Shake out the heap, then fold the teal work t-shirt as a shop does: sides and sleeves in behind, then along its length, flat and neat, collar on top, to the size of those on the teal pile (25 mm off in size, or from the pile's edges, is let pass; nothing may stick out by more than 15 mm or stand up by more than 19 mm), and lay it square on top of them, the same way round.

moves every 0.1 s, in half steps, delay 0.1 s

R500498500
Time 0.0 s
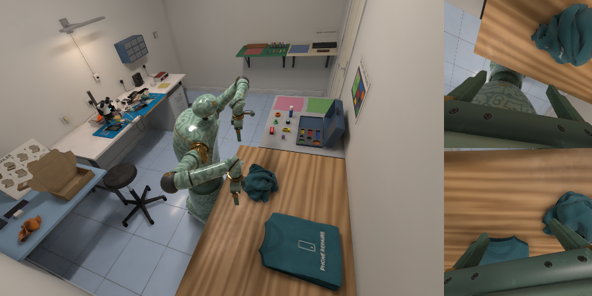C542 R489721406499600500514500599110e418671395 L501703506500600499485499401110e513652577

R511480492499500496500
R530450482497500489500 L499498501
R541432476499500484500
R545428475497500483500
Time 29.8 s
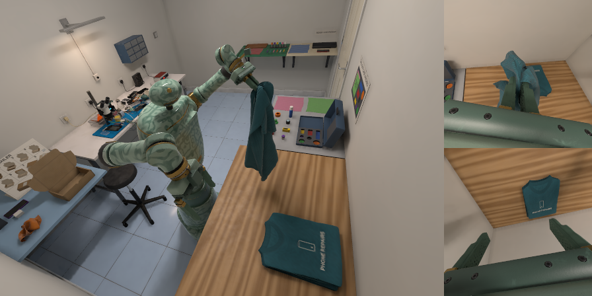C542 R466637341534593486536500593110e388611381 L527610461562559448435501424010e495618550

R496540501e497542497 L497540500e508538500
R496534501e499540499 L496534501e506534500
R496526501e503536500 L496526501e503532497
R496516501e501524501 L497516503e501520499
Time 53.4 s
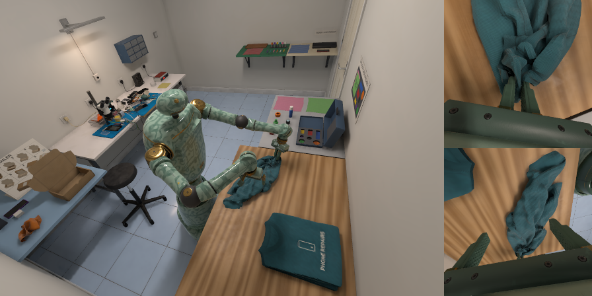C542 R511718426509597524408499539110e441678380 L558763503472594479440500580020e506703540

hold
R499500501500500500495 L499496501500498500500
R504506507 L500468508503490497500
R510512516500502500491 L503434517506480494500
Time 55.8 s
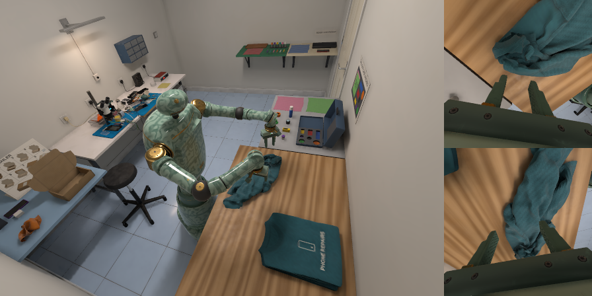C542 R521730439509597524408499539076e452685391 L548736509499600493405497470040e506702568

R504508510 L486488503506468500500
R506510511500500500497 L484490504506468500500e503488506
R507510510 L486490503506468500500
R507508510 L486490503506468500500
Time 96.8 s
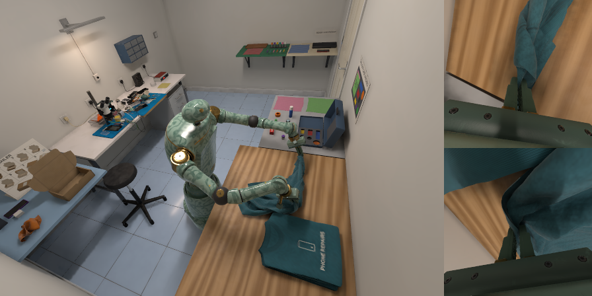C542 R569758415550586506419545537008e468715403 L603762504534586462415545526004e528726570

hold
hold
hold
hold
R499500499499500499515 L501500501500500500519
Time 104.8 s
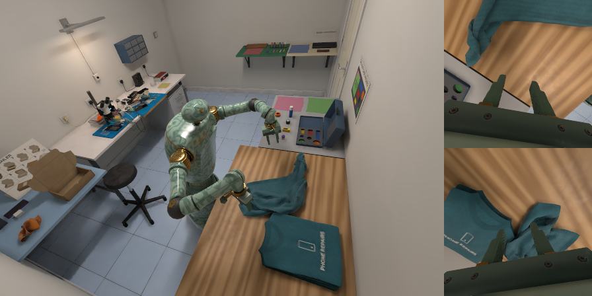C542 R494726390515599497438511578045e416694377 L550724502512599492401511496045e532691575

R411484467503520517500 L436478493508484514500
R410484468503520517500 L438478494508486514500
R427486474504516513500 L449482494507490513500
R463494489503508508500 L475492497504494507500
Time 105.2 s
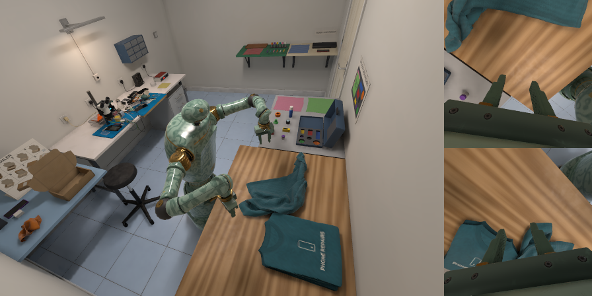C542 R475722383503600499450502587045e404694377 L536719501502600499401502486045e531681571

L494498500
hold
hold
R501504504500468500500 L493504493497500500500e503510497
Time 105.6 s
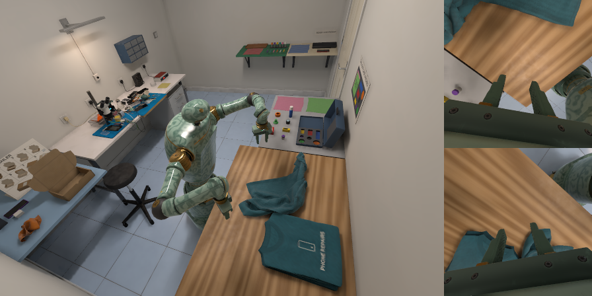C542 R473722382500600500452500588045e404693377 L534719500500600500401500484045e531681571

R506508509500434500500 L490510487497498500500e504516493
R508510511499422499500 L490512484497496500500
R506512511501422499500 L489512483497494500500
R506510511501424499500e501492499 L487510484496496499500
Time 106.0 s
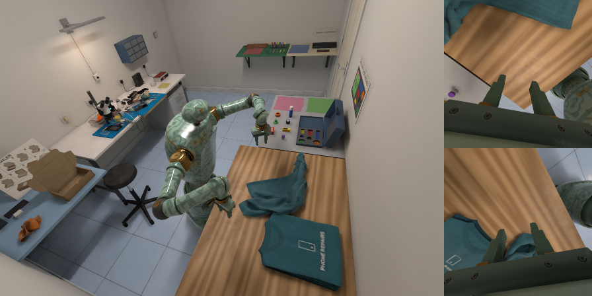C542 R474724384500600499417501556045e405694377 L533721497500600498402500482045e531683569

R506510511500424500500 L487512484496496499500
R507510513499422499500 L487512484497496500500
R507512513500424500500 L487512484497496500500
R506512511501424499500 L487512484497496500500
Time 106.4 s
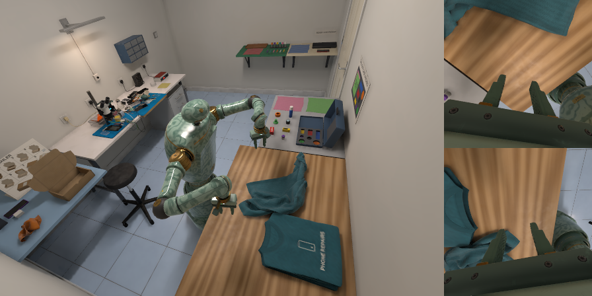C542 R476727386500600499400500500045e406693377 L530724494501600496402500479045e532685567

R507510513501424499500 L487512484497496500500
R508512514500422497500 L486514483
R510516518499424496500 L485520479497498500500
R511518520499424496500 L483522477496500499500
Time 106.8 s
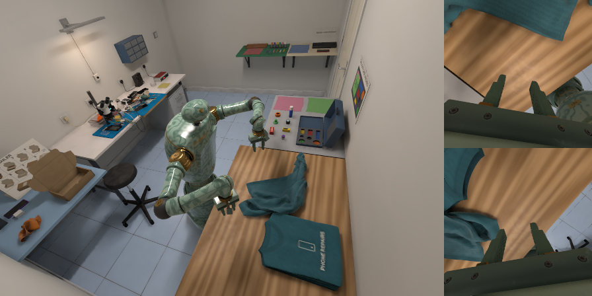C542 R478730389501600500417500444045e407693377 L527727490501600494403500476045e532687563

R514516520499422496500 L483520477
R513516521499424496500 L483520477497500500500
R511516520497424494500 L483522477496500499500
R511516520500422494500e503496500 L483520477e500524480
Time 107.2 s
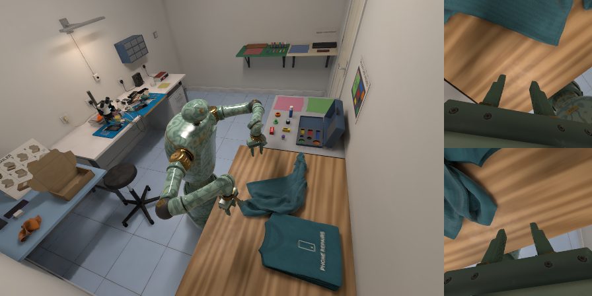C542 R481734394503600499462501407045e409693377 L524732485502600492403500476045e532691559

R511516520500422494500 L483520477497500500500
R514516520499424496500 L483522477497500500500
R513518521499424496500 L483522477496500499500
R510520524503428494500 L482522473
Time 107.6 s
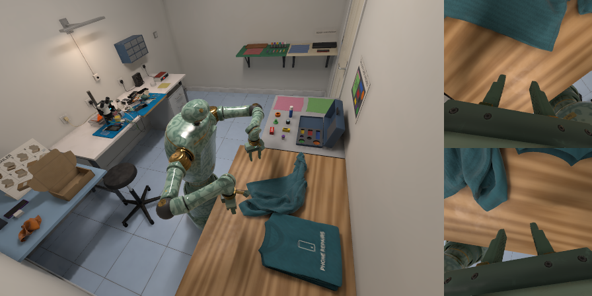C542 R484738398506600501521500402045e411693377 L520737479502599490403500476045e532695555

R508520525506432494500 L479524470497500500500
R507522527507432496500 L478524469496500499500
R507524527506432497500 L478526469
R507522527506434497500 L480524469497500500500
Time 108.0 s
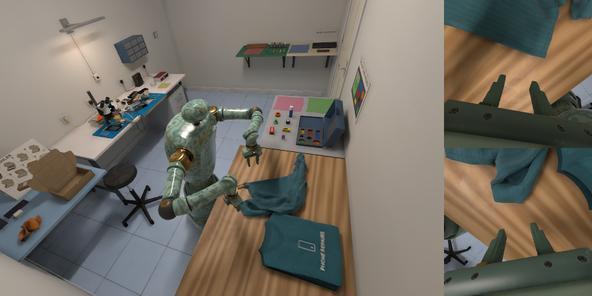C542 R486743404506599508568502427045e413694377 L516743473503599488403500476045e530699548

R507522527507434496500 L479524467496500499500
R507524527507432496500e521496502 L478526469496500499500
R507524527506432497500 L478524469
R506522525507434496500 L480524469497500500500
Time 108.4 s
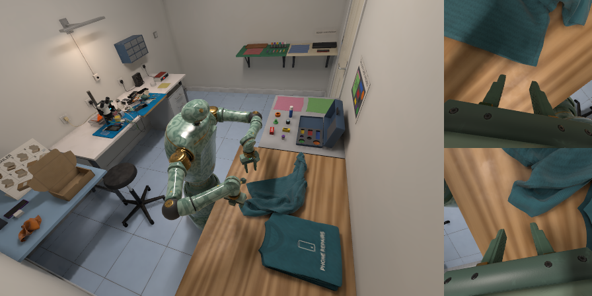C542 R487748410502599515595503470045e418694377 L511749465503599486403500476045e528703542

R506522525507434496500 L479524467496500499500
R506522525506434497500 L478524469496500499500
R506520525506438497500 L480522472496500499500e487526476
R504512516504462499500 L489514483
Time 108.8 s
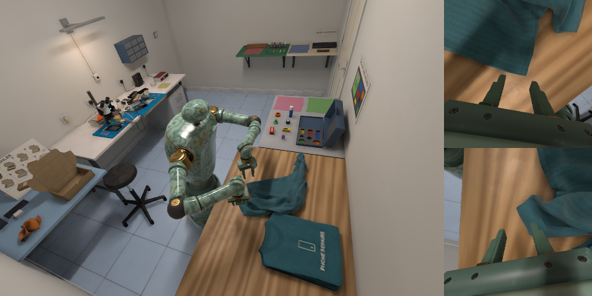C542 R489754415495598519598501521045e424695378 L507754458504599484403500476045e526708536

R501504504501486499500 L494504494
hold
R497498500
R499502501500502500496 L501502501500500500497
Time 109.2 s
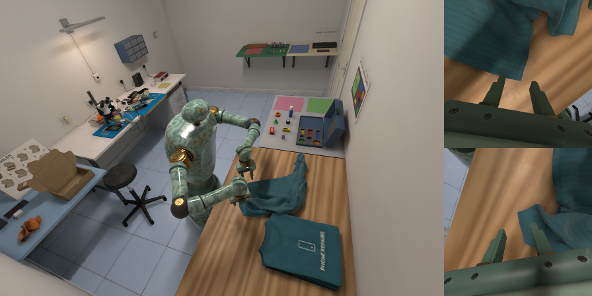C542 R489755417493598519595500532045e425695378 L506756457504598483403500476045e525709535

R503522506 L503522497500500500497
R506544511500500500497 L504542490
R508554514 L504550487
R508552511 L506546489
